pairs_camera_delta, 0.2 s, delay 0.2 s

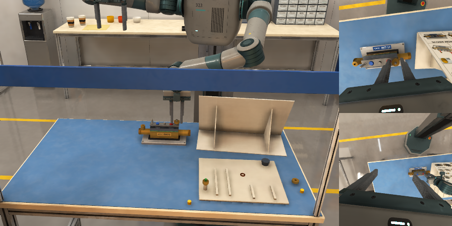R -284 -424 1660, 0 89 45, 95 14 -28, 128. L 35 36 1659, 0 89 45, 100 1 -3, 35. Base. Camera 889, 0 -89 -45

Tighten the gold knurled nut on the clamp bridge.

R: position x=+0 y=+0 z=+0 | L: position x=+0 y=+0 z=+0 rotation rx=+0.0 ry=-53.6 rz=-27.4 | base forward=+0 left=+0 turn_left=+0.0
